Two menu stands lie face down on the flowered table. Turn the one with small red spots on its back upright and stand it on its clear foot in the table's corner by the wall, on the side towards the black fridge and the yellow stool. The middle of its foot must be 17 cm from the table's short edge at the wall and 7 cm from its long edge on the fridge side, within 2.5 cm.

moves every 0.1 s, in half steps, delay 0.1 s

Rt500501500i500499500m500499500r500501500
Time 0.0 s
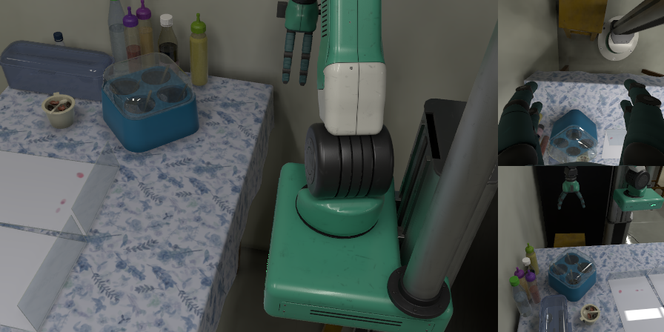C543 R535680525500600500487500401126t518426647i518574647m482574647r482426647e540571466

R487504494500504500500t500512500i500488500m500488500r500512500
R464508486500510500500
R433514472498518501500t500510499i500490499m500490499r500510499
R411518463497526499500t500506499i500490499m500490499r500510499
R397522458496532501500t500505500i500489500m500489500r500511500
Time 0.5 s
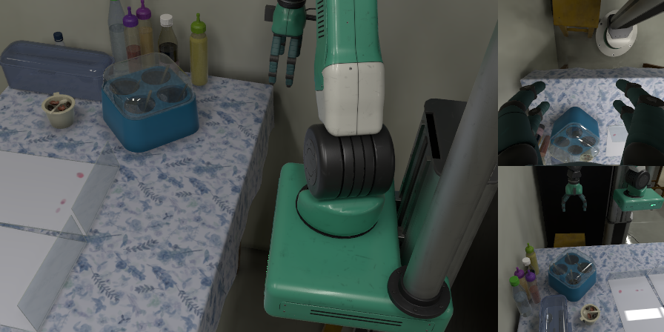C543 R526682521500600499478499402104t518440646i518560647m482560647r482440647e537571465

R392524457497534502500t500505500i500488500m500488500r500512500
R395526457497534502500t500507500i500488500m500488500r500512500
R395526457497536502500t500508500i500488500m500488500r500512500
R393526456497538502500t500509500i500488500m500488500r500512500
R393526456498538504500t500509500i500488500m500488500r500512500
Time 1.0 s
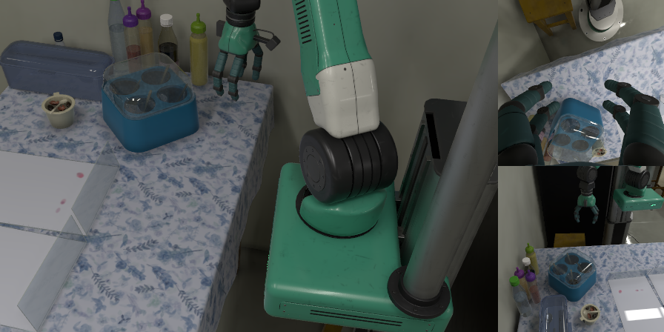C543 R500688511499600497450497413076t518450646i518542647m482542647r482458647e524573463

R395528457498538504500t500509500i500495500m500495500r500505500
R397530458498540504500t500509500i500495500m500495500r500505500
R398530460498540504500t500511500
R401530460498540504500t500509499i500484497m500484497r500516497
R405530462498540504500t500504500i500498500m500498500r500502500
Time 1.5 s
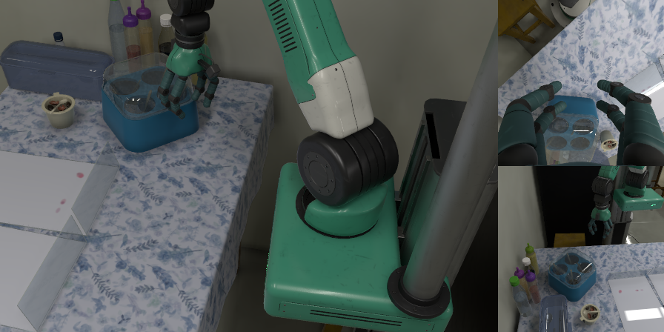C543 R474696500496600496424494435050t518466646i518532647m482532647r482468647e509577462

R411532463498542504500t500511498i500487497m500487497r500513497
R415530466498542504500t500501500i500506501m500506501r500494501
R417530466498540504500t500498501
R420530470499540506500
R425532471499540506500
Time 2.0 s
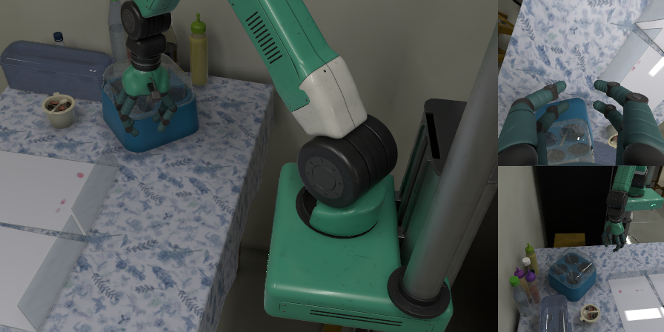C543 R451703491492600497407491465043t518470646i518529646m482529646r482471646e495584459

R430532470499542506500
R433532472499540506500
R437534475499540503500
R442532478501540504500
R452528482501534504500
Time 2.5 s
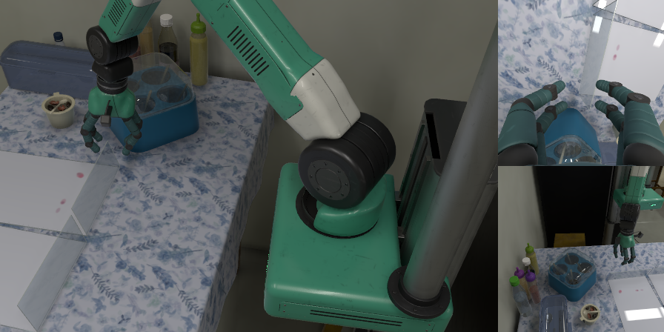C543 R434712484488599500401488500046t518469647i518531646m482531646r482469646e483591456

R467520486499526503500
R480512492499516503500
R491506497
hold
R500500500500500500500
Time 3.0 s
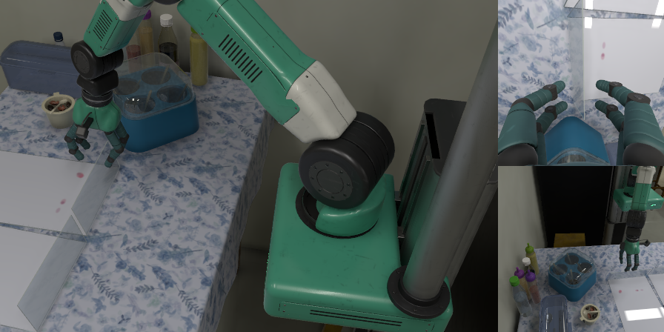C543 R428716482486599502402486516046t518469647i518531646m482531646r482469646e478596454

hold
hold
R500508500t500508500i500493500m500493500r500507500
R498520501500502500500t500512500i500488500m500488500r500512500
R496534501t500511500i500489500m500489500r500511500
R494542502t500508497i500489497m500489497r500511497
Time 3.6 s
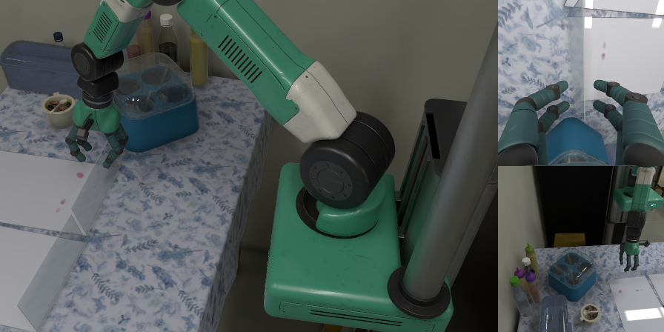C543 R428717482486599502402486516033t518476647i518525646m482525646r482475646e477597455

R494540502t500505500i500496500m500496500r500504500
R496532501t500504501i500497501m500497501r500503501
R496522501t500502501
R497516499t500506497i500491497m500491497r500508497
Rt500518492i500475488m500475488r500525488
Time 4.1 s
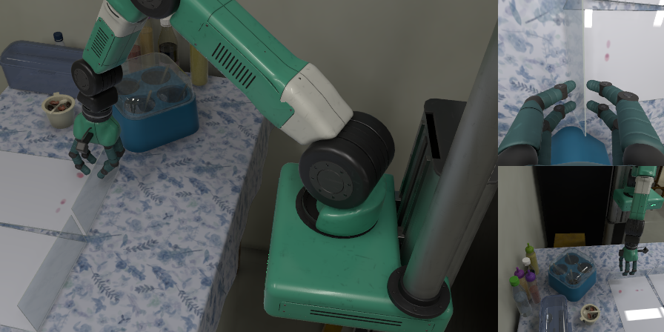C543 R426726482486599502402486517015t518485647i518516647m482516647r482484647e473603456

Rt500504499i500494498m500494498r500507498
Rt500507498i500490496m500489496r500510496
Rt500518490i500474484m500473484r500526485
Rt500528481i500461470m500461470r500537471
hold
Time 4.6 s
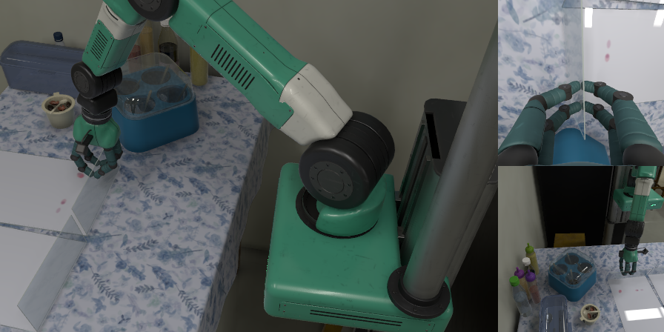C543 R426727482486599502402486517000t518494644i518507644m482507644r482494643e473604457

Rt500525483r500536472
Rm500462470
Rt500524484
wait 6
R502486499502500503500
R503476498507500507500
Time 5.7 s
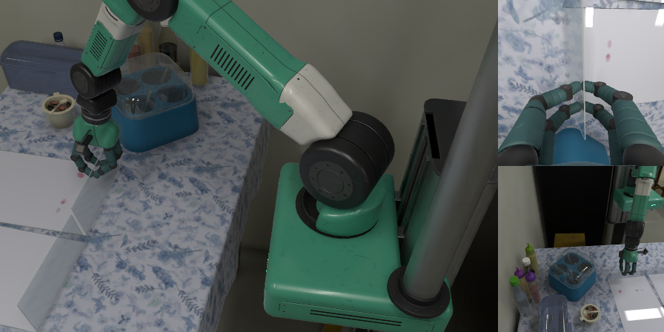C543 R426727482487599502402487517000t518495643i518507643m482507644r482494643e473604457

R508462494512500511500
R516458494517498515500
R526462492519496521500
R537476490521496527500
R545486489518494531500
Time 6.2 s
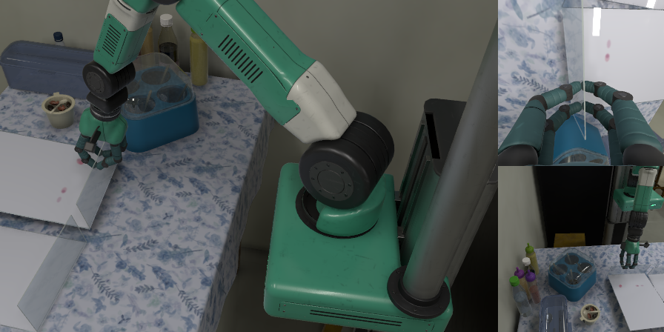C543 R430719481476596514404474513000t518495643i518507643m482507644r482494643e477595452

R549494487513494534500
R547496483505492540500
R553498489499494542500
R557498491493494540500
R559502492491494540500
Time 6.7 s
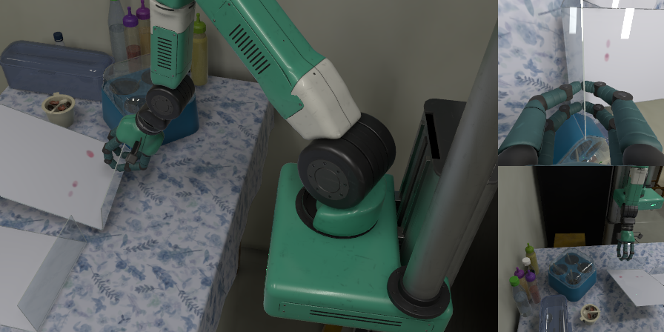C543 R442717478448583519416446506000t518495643i518507643m482507644r482494643e485590457

R565504493491494540500
R573510494492496542500i500462470m500461469r500536473
R577514497493498543500
R580522497496498541500
R583528498501498540500
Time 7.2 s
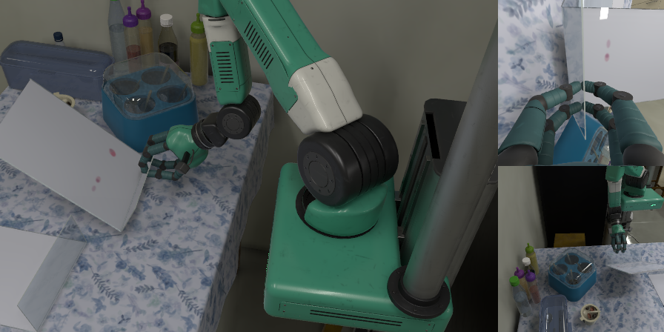C543 R459719476423563511437422508000t518495643i518507643m482507644r482494643e496603480

R588532499503500541500
R594536504504500543500
R599538508505500540500
R604540512503500534500
R603540513502502525500
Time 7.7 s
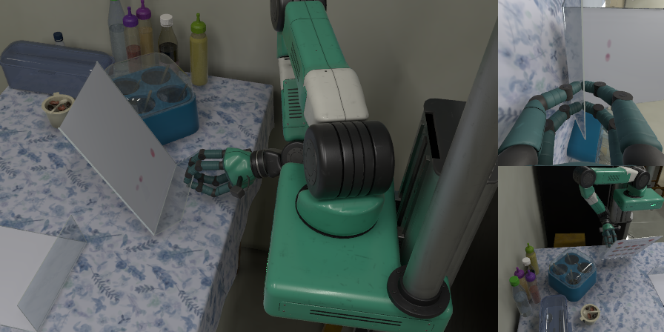C543 R481728477407535512465406505000t518495643i518507643m482507644r482494643e531638507

R590536517501502516500
R574532518502500511500
R553524518502500506500
R533516514t500523485
R514508507
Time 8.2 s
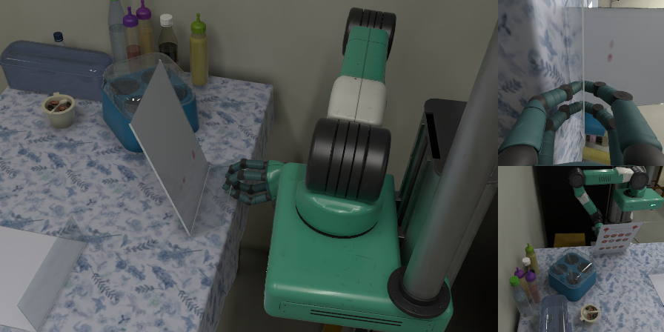C543 R500735481404525514475403503000t518495643i518506643m482506643r482494643e568653507

R505502504
R500500500
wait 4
R500500500
hold
hold
R507502514
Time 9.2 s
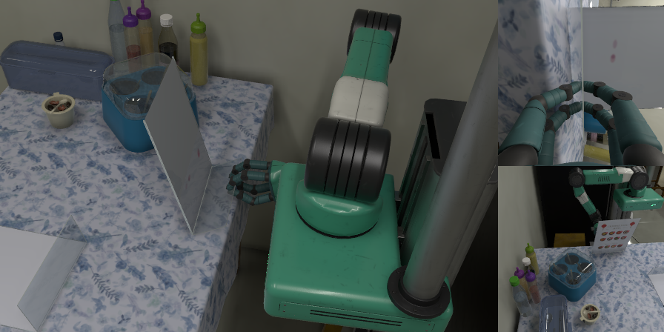C543 R501736482404525514475403503000t518494643i518506643m482506643r482494643e571653506

R515504533
R527506562500504500500
R534506583
R538506600500504500500
R539506609500504500500
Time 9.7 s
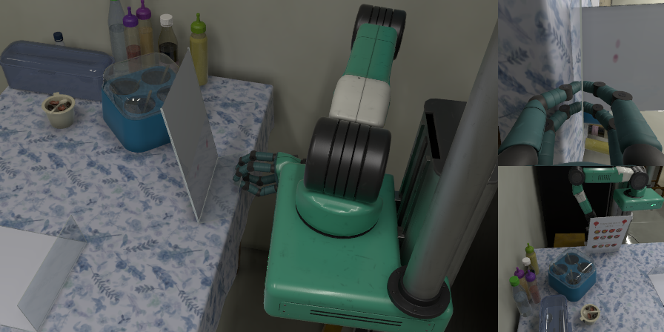C543 R506737493404525515475403504000t518494643i518506643m482506643r482494643e573650506

R538506611498506501500
R538508614
R536510615500504500500
R534512612500504500500
R532512613t500524484i500464472m500464470
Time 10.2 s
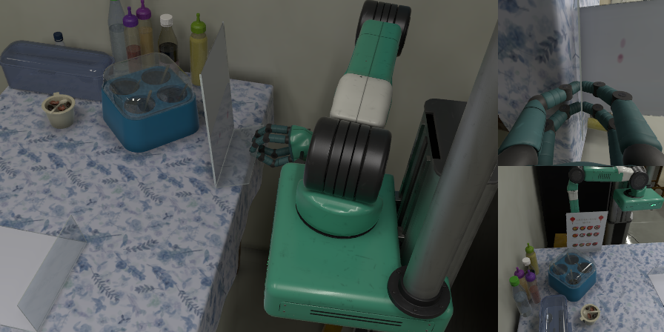C543 R515739521405525517476403505000t518494643i518505642m482506643r482494643e574648505

R531510611500504500500
R528508611
R524506604i500465473m500465472
R518510584
R513514559
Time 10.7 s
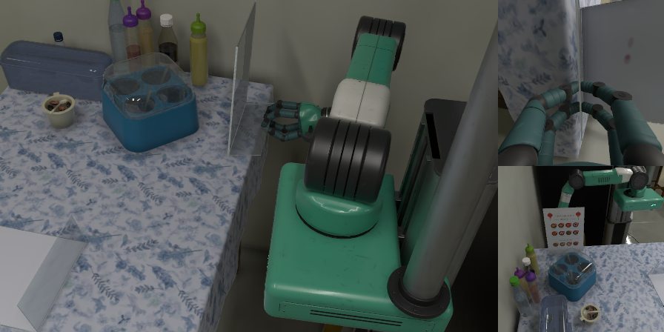C543 R523741549405525519476403505000t518494643i518505642m482505642r482494643e573658505

R507516532
R503514515
R500512507t500525483i500466474m500465473r500537472
R501512504
hold
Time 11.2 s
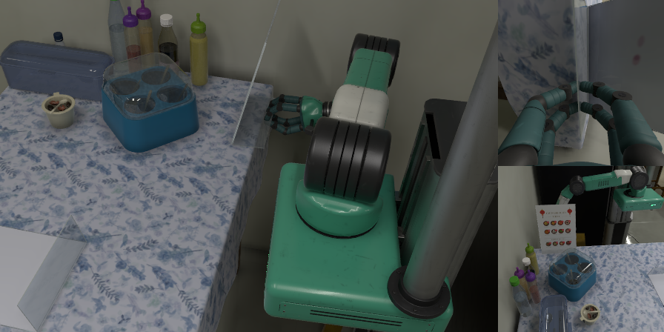C543 R525744557405524519476403505000t518493644i518505642m482505642r482493643e572667505

R500504500501502497500
hold
hold
R500500500500500500500t500526483i500466475m500466474r500538470
hold
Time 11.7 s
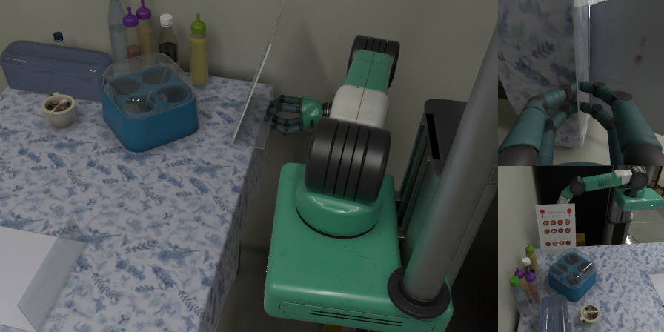C543 R525745557405524520476403505000t518493644i518505642m482505642r482493644e572667505

hold
hold
Rt500523485i500471480m500470479r500534475
Rt500510495i500486493m500486493r500516492
Rt500499500i500501500m500501500r500499500
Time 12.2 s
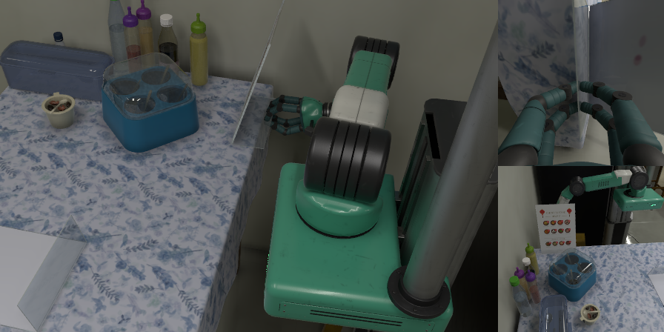C543 R525745557405524519477403505000t518493644i518505642m482505642r482493644e572667505

Rt500497500i500503500m500503500r500498500
Rt500496500i500504500m500504500r500496500
Rt500493501i500509502m500509502r500492501
Rt500492502i500511504m500510504r500491502
Rm500509503
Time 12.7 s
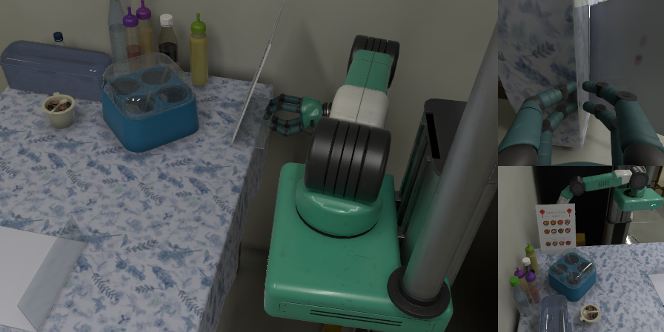C543 R525745557405524520476403505010t518486645i518512643m482512644r482486645e572667505

Rt500497501i500505502m500505502
Rt500498501m500503501
Ri500502501
Rr500499500
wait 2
R511500498499500498500
R523500494499500496500
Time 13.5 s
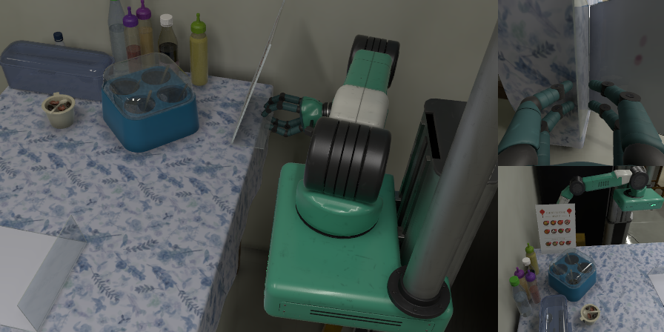C543 R525745557405524520476403505023t518480647i518520647m482519646r482481646e572667505

R533498492498500494500
R535494488499500491500t500505500i500495500m500496500r500504500
R526474485495500482500
R511454481494500473500t500501500i500499500m500499500r500501500
R485446481494500470500t500506498i500491497m500491497r500508498
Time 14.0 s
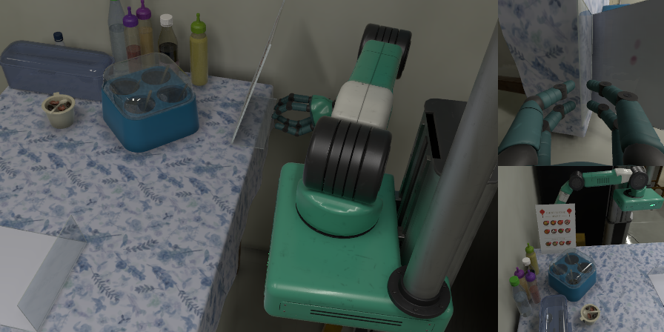C543 R532742555408534519467406507015t518485647i518516647m482516647r482483646e577660504

R463458484494500473500t500501500i500499500m500499500r500502500
R435478493494500477500
R417494502496498483500r500498501
R419502508498498489500t500499500
R433502511
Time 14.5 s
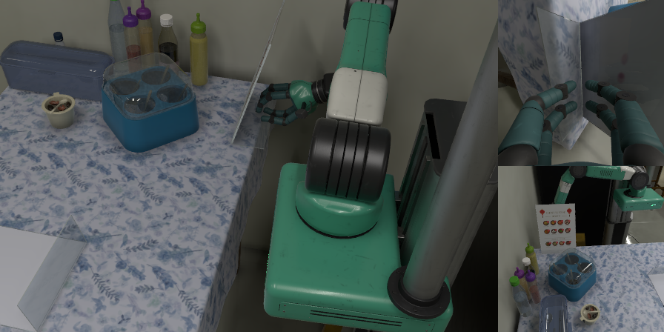C543 R519736552416552517449415511013t518486647i518514647m482515646r482486646e566637506

R447500511
R452500511
R452500511
R455500508
R464500507
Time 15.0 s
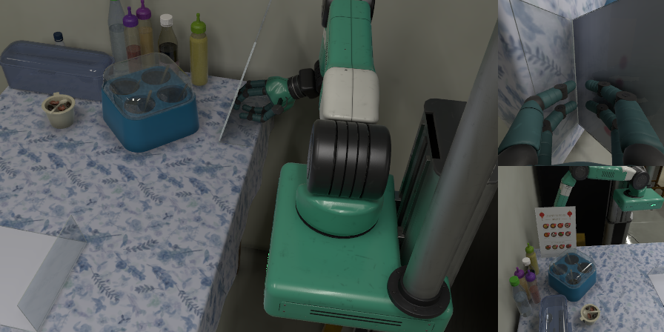C543 R505736555417553517448415511013t518485647i518514647m482515646r482485646e555636508

R477500506
R488500503i500501500
hold
hold
hold
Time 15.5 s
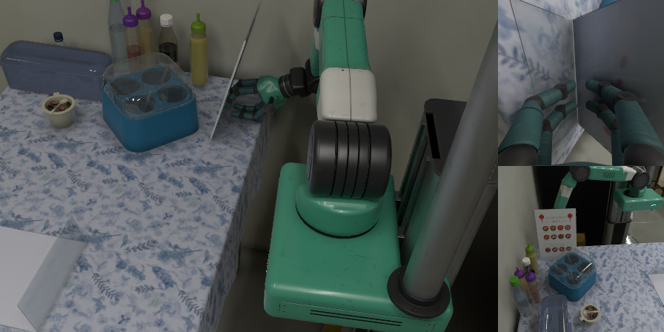C543 R501736556417553517448415511014t518485647i518515647m482515646r482485646e551637508

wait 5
R512494497t500488500i500512500m500512500r500488500
R526486492t500482500i500518500m500518500r500482500
R545474484r500484500
R559466477
R573458476
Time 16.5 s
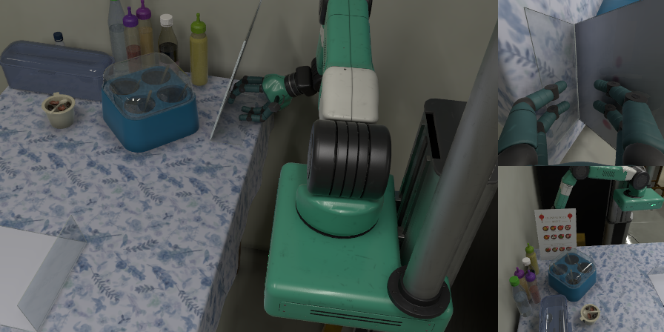C543 R506733554417553517448415511044t518469647i518530647m482530647r482471647e554634507

R578454472t500499500
R572458474
R562466478
R543476486
R529484490
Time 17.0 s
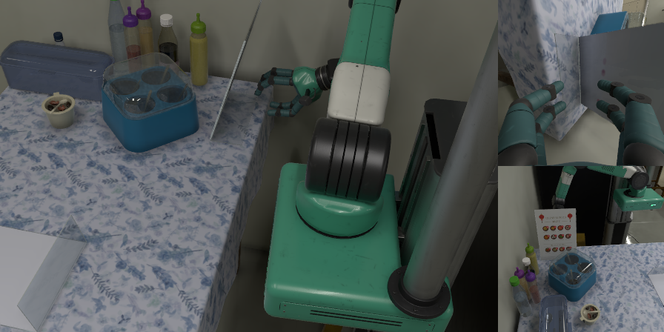C543 R523723548417553518448415511050t518467647i518533647m482533646r482467646e567623502

R514492496
R505496497
R500500500
hold
hold
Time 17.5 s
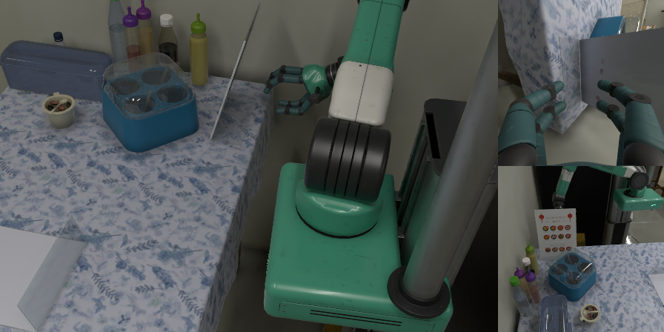C543 R527721547417553517448415511050t518467647i518533647m482533646r482467646e570621501

hold
hold
hold
hold
hold
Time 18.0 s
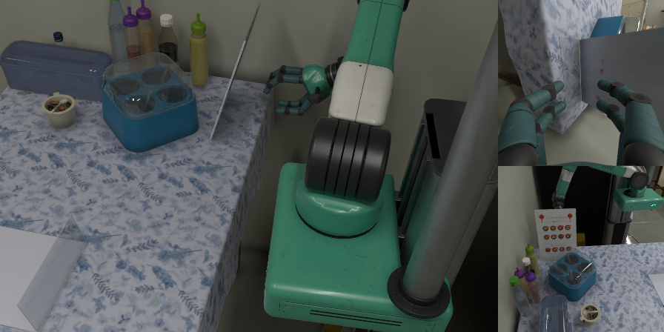C543 R527721547417553517448415511050t518467647i518533647m482533646r482467646e570621501

hold
hold
hold
hold
hold
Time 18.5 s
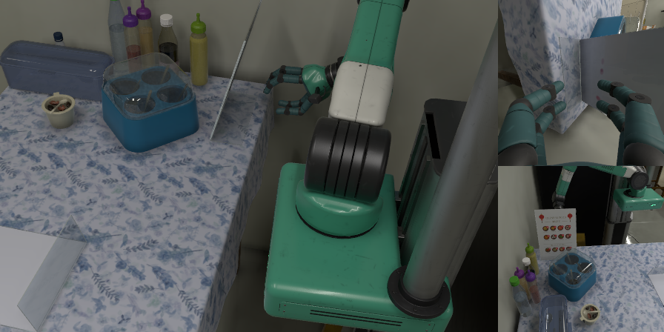C543 R527721547417553517448415511050t518467647i518533647m482533646r482467646e570621501

done
